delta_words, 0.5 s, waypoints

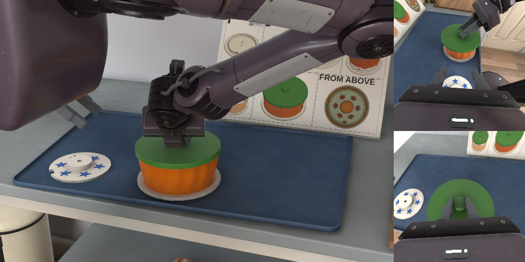R -46 495 1066, 3 66 75, 100 0 -3, 28. L -229 468 1117, 76 62 -20, -25 0 -97, 60. Base. Camera 599, -1 41 91, 100 2 0

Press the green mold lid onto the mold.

R left 1 up 9 tipaway 1 close 28 L up 1 near 1 tipaway 0 B500500500
